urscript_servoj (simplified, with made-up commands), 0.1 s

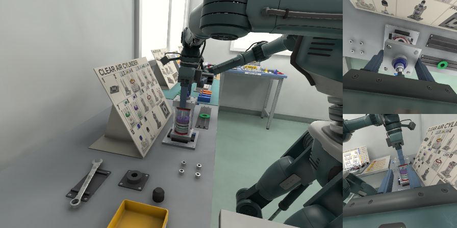R joints 40 70 -67 86 -5 70 -117, 424 -256 966, 12 99 -1, 99 -12 0, 34. L joints 91 2 -100 79 -88 81 74, 448 -64 933, 1 0 -100, -5 -100 0, 75. Torso joints 414. Base. Camera 376 608 1143, 16 -92 -37, -98 -20 7
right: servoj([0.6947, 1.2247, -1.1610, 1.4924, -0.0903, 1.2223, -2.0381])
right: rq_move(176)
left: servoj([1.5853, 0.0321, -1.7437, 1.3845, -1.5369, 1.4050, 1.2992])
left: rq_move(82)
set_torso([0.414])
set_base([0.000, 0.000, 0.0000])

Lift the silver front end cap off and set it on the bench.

right: servoj([0.6909, 1.2201, -1.1626, 1.4860, -0.0909, 1.2244, -2.0444])
left: servoj([1.6178, 0.0355, -1.7307, 1.3918, -1.5086, 1.4242, 1.2987])
left: rq_move(105)
set_torso([0.418])
set_base([0.000, 0.000, -0.0001])
